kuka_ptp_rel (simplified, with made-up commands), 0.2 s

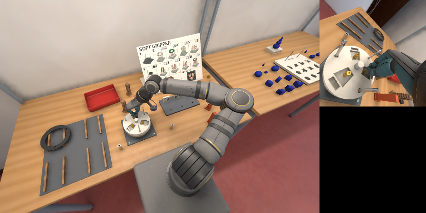R joints 71 75 95 124 -58 52 -28, 402 108 90, 0 0 -100, 26 97 0, 0, tips 12 34 105, 18 42 105, 4 42 105. Torso joints 523. Base. Camera 8 130 662, 55 -22 -80, -38 -93 0

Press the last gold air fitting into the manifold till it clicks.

PTP_REL {A1 -0.19, A2 0.78, A3 -0.71, A4 0.15, A5 -1.16, A6 -0.21, A7 0.23}
SET_thumb({thumb_x -0.4, thumb_y 3.8, thumb_z -1.8})
SET_index({index_x 0.0, index_y -1.4, index_z -0.7})
SET_middle({middle_x 0.0, middle_y -0.5, middle_z -0.4})
